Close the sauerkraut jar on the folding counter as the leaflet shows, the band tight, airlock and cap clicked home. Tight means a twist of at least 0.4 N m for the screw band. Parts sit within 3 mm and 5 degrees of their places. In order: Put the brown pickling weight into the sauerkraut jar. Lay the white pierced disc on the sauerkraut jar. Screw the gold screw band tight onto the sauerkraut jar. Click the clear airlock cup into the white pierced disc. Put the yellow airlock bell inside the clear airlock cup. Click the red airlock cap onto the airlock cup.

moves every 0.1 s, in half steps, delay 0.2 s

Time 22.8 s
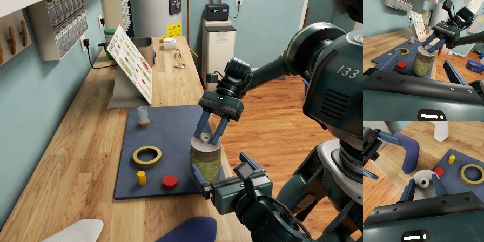C532 R509604394453565440421499561043e545613488 L517599368470509595595500531110e596637316

R469468514524484503540 L498562560e521520545
R455470521534476504540 L497552550e516516539
R446474527540468504540 L498534534e511508523
R438484530546462503537 L499520518e505504510
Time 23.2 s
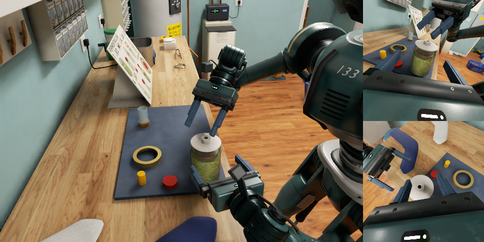C532 R505596396457571445416490554069e539605486 L517609378470509595595500530110e599641323

R434498534548456503500 L499512510e504502506
R430516536548452501500 Le502500504
R430534536546450497500 L500502502
R430556536544448495500
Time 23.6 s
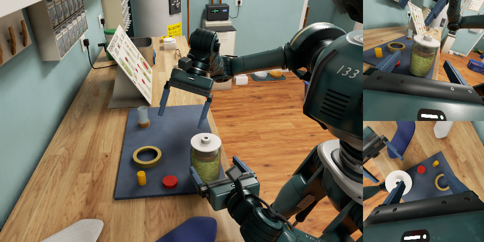C532 R491594403470587461405476521105e532590484 L517613382469509595595500531110e601642326

R430572536543448493500
R434586536537450490500
R442590530531454488500
R452586525525462489500
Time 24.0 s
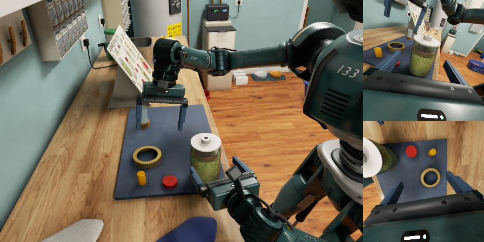C532 R477606411486598483404483477110e528581477 L517613382469509595595500531110e601642327

R461574520521470491500
R473554514514480495500
R484532507508488496500
R492518505504492498500
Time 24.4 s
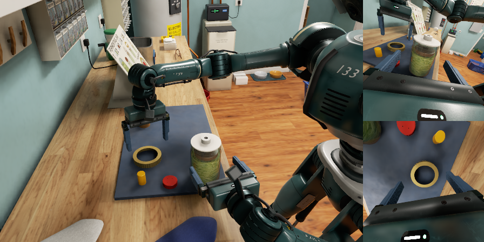C532 R467623416498600498413497451110e527580465 L517613382469509595595500531110e601642327

R496512504
hold
R498502500
hold
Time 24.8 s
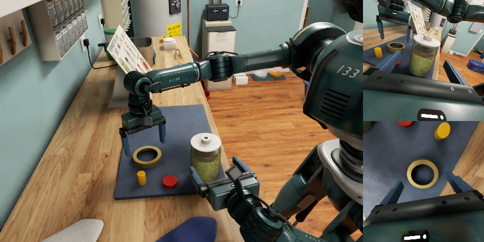C532 R466627417500600501415500447110e527579461 L517613382470509595595500531110e601642326

hold
hold
L497506518
R500502500 L492512536
R500514502 L487518551
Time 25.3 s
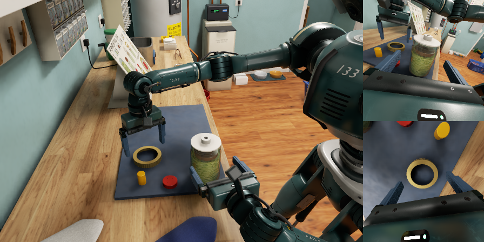C532 R466627417499600501415500447110e527580461 L516614383470509595595500531110e601642327

R502528502 L484520557500502500500
R502536504502498500500 L485516553
R502536504 L487510543
R502532502 L490506533e490504525
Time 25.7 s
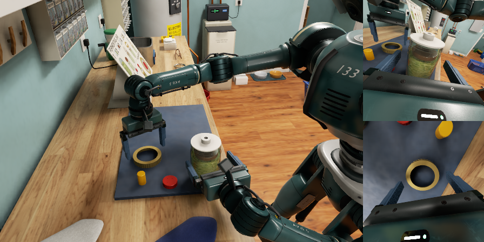C532 R466630418499600501415500447110e527581461 L514617393470509595596500530110e599643331

R502528500 L492504528
R500516500 L495502518
hold
L500500500
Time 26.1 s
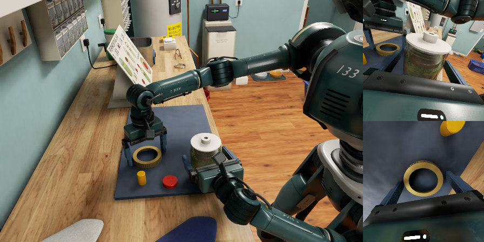C532 R466637418499600502416500446110e527584461 L512618400470509595596500530110e597643336

R500500500500500500469 L500500500500500502469
hold
R500500500 L500500500500500500500
hold
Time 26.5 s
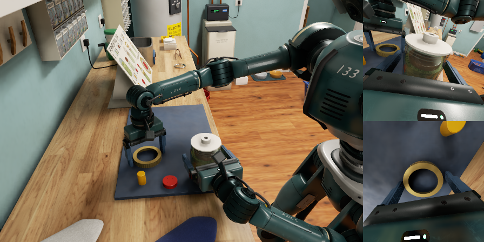C532 R466637418499600502416500446100e527584461 L511618401470508595595501530102e596643337

hold
hold
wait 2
R502482500500498500500 L502500500500500500490
R504466498500494500500
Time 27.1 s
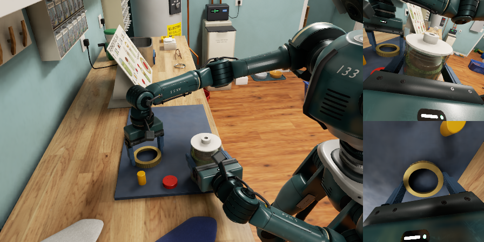C532 R466637418499600502416500446090e527584461 L511618401470508595595501530085e596643337

R512456495500484500500
R521458491500474500500
R527458488500466500500e499496514
R529458486500464498500
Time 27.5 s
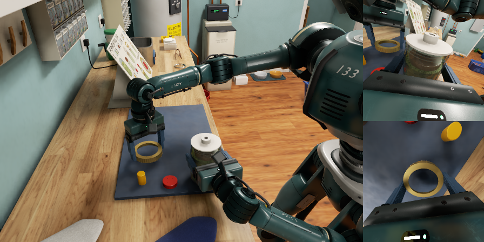C532 R468630417499600502420500439090e527582463 L511618401470508595595501530085e596643337

R529458488500464498500
R527456488500464500500
R529458488500462500500
R529460486500462500500
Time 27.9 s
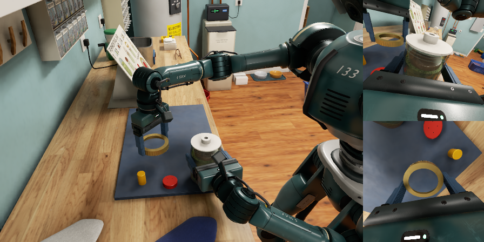C532 R473621414499600501439501421090e527580465 L511618401470508595595501530085e596644337

R529462486500464498500
R529464486500464498500e498466508
R529464486500462500500e497458512
R529466488500464500500e497458510
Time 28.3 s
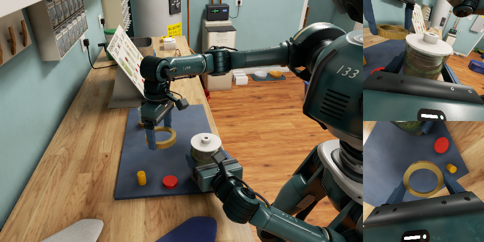C532 R479613411499600501463501407090e526577467 L511618401470508595595501530085e596644337

R529470486500464498500e500466506
R529470486500464498500e502468504
R529472486500462500500e500470502
R529474488500462500500e502470504
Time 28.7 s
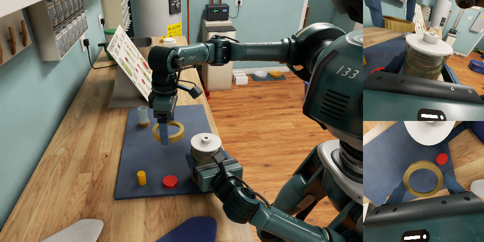C532 R485606408499600502489501401090e526569469 L511618401470508595595501530085e596644337

R529476488500464498500e502472502
R529480488500464498500e502480500
R529482486500464500500
R529486486500464500500
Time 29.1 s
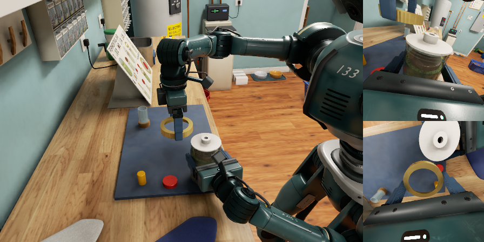C532 R491600405500600502517502401090e526562470 L511618401470508595595501530085e596643337

R529486486498464500500e500486498
R529490486500464498500e504478502
R529494488500464498500e502482498
R529498486500462500500
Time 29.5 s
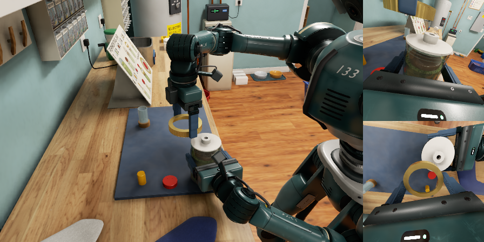C532 R498598402499600501543502410090e526560469 L511618401470508595595501530085e596643337

R527502488498464500500
R525504488500468500500
R519504491500476500500
R512502493500484500500
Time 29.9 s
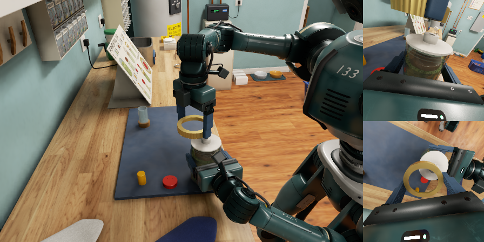C532 R503598399499600501565501424090e527557469 L511618401470508595595501530085e596644337

R508500496500492500500
R506500498500496500500
R502500500500498500500
R500500500
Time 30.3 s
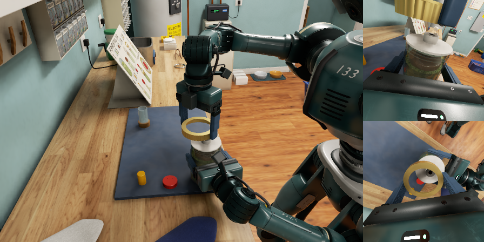C532 R506598398499600501573502432090e526558468 L511618401470508595595501530085e596644337

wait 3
R508502496
R514504493
R519508491
R516512493
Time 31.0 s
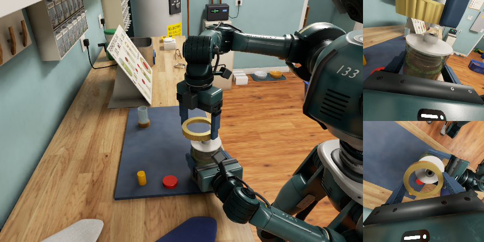C532 R506598398499600501573501432090e526558468 L511618401470508595595501530085e596644337

R514514495
R510514497498500500500
R506514496
R504514498
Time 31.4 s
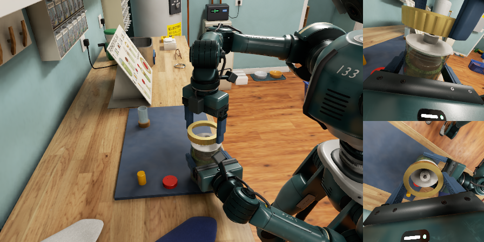C532 R510601396499600501573502432090e526559468 L511618401470508595595501530085e596644337

R502516498
R502516500
R502516500
R500516500
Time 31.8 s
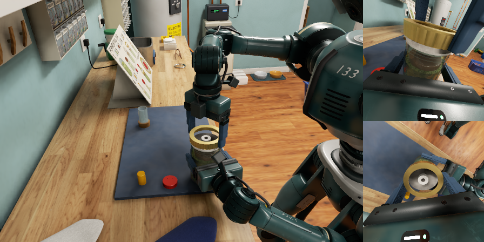C532 R511604396499600501573501432090e526561468 L511618401470508595595501530085e596644337

R500512500
R500508500
hold
R502500500
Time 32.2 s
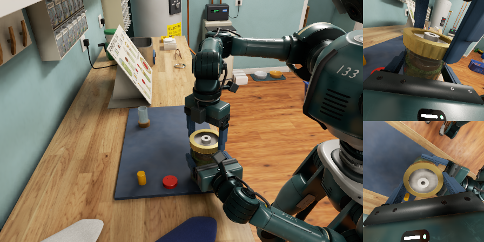C532 R511607396499600501573501432090e526563468 L511618401470508595595501530085e596644337

hold
hold
R502498500500520500500
R502500500500544500500
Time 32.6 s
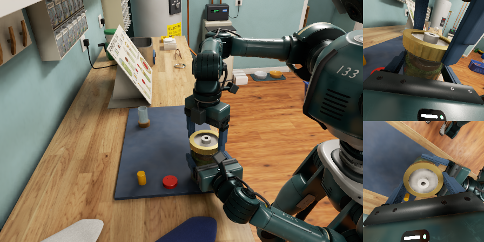C532 R510608396499600501573502432090e526563468 L511618401470508595595501530085e596644337

R500500500500572498500
R500500500502594498500
R502500500502604498500
R502500500502604498500
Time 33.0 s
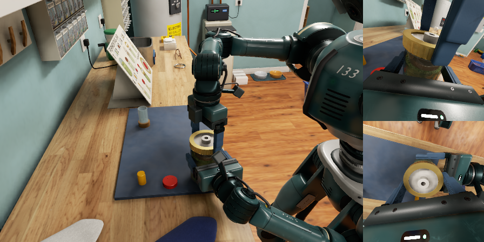C532 R510608396499600501542501409090e526563468 L511618401470508595595501530085e596644337

R500500498502604498500
R500500498504606498500
R500500498504606498500
R500500500504606498500
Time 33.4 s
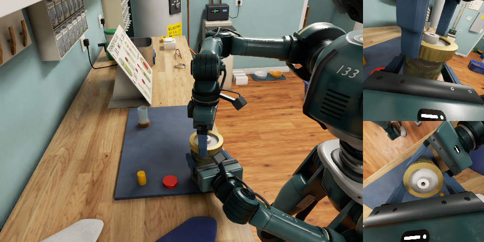C532 R510608396500600501467501405090e526562468 L511618400470508595596500530085e596644337

R500500500502606496500
R500500500502604496500
R500500500504604496500
R500500500504606494500
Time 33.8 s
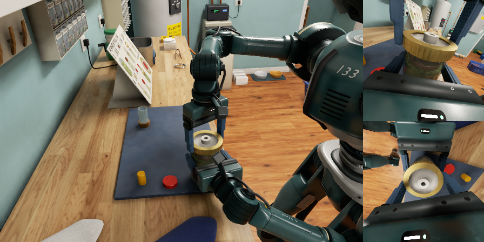C532 R510608396500600500411500455090e526561469 L511618400470508595595500530085e596644337

R502500500502606494500
R502500500502606494500
R502500498500606494500
R500500498500606494500
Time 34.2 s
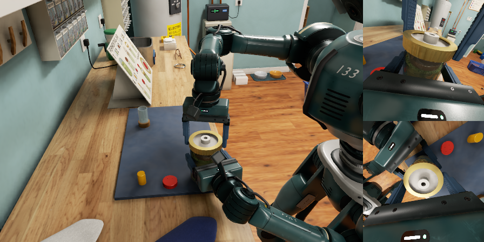C532 R510608396499600500405499530090e526560469 L511618401470508595595499530085e596643337

R500500498498606494500
R500500498498606496500
R498500498498606496500e502488504
R498500498498606496500
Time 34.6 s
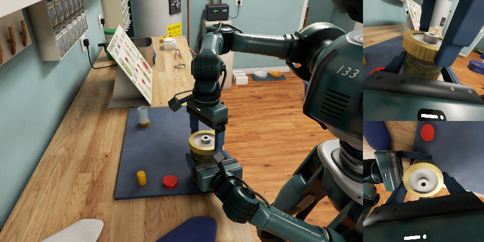C532 R511608396500600500452500588090e526559469 L511618401470509595595500530085e596643337

R498500500498606498500
R498500500498606500500
R498500500500606500500
R498500500500606500500
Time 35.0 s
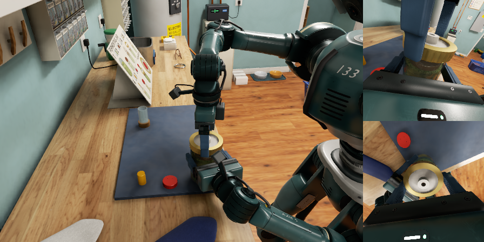C532 R511608396500600499527501596090e527556469 L511618401470509595595501530085e596643337

R498500502502606500500
R498500502502602500500
R500500502502584500500
R500500502502560500510
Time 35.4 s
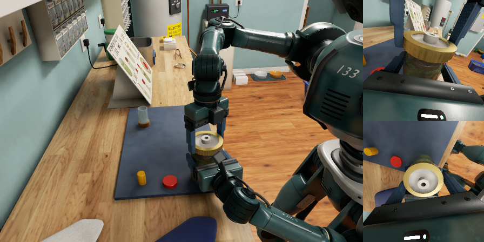C532 R511608396499600498586502550090e527554470 L511618401470508595595501530085e596643337

R500498502502532498509
hold
R500500500
R500500500500496500500
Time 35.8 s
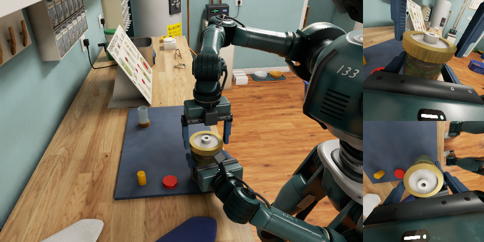C532 R511608396499600499599501515099e527552470 L511618401470508595595501530085e596643337

R500500500500480502500
R500500500500458502500
R500500502498428500500
R500500502498408500500
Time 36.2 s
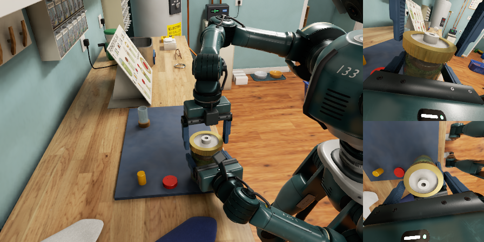C532 R511608396498600499595502530099e527553470 L511618401470508595595501530085e596643337

R500500500498398502500
R500500498498396502500
R500500500498396500500
R500500500498396500500
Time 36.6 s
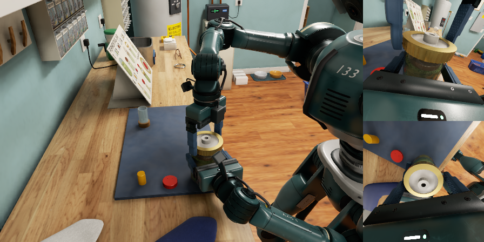C532 R511608396499600498560502580099e527555470 L511618401470508595595501530085e596644337

R500500500498396502500
R500500500498394502500
R500500500498394502500
R500500500498396502500
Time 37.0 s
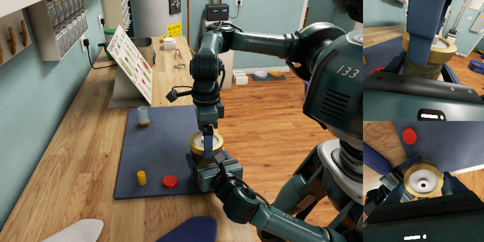C532 R510608396501600499478502598099e527558470 L511618401470508595595501530085e596643337

R500500500498396502500
R500500498498396500500
R500500498498396500500
R500500500498396502500
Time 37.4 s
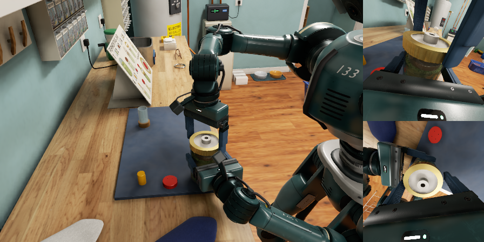C532 R510608396501600499422501563099e526559469 L511618401470508595595501530085e596643337

R500500500498396502500
R502500500498396500500
R502498500498396500500
R500498500498396502500e500496498
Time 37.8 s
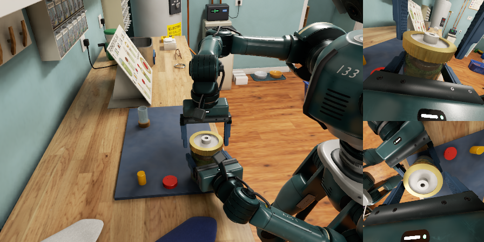C532 R510608396502600500400502492099e526561468 L511618401470508595595501530085e596644337

R500500500498394502500
R500500500498394502500
R502500500498396500500
R502500500498400500500
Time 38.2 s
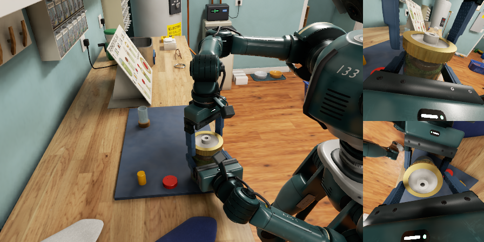C532 R510608396501600501434501425099e526561468 L511618401470508595595501530085e596643337

R500500500498418502500
R500500500500440502500
R500500500500468500500
hold
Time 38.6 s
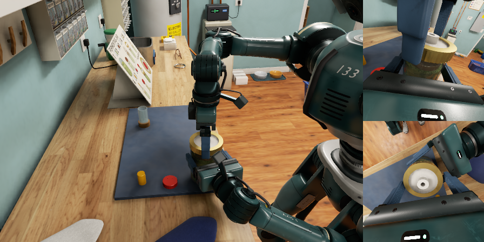C532 R510608396499600501494501400099e526562468 L511618401470508595595501530085e596643337

hold
R500500500500500500480
hold
hold
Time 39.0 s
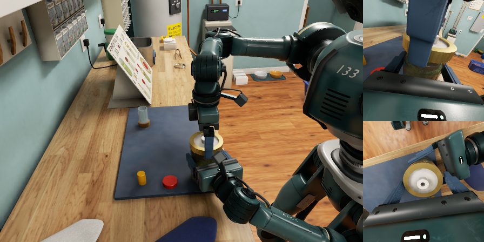C532 R511608396500600501503501400099e526562468 L511618401470508595595501530085e596643337

hold
hold
hold
R500500498500522500500
R500500498500546500500
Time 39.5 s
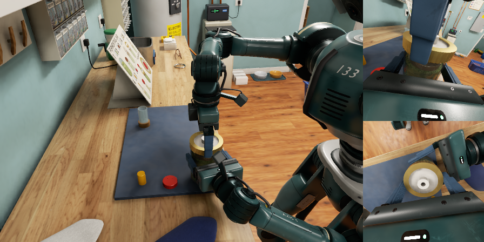C532 R510608396500600502503502400090e526562468 L511618401470508595595501530085e596643337

R500500498502574500500
R500500498502594500500
R500500498502604498500
R500500500502606498500
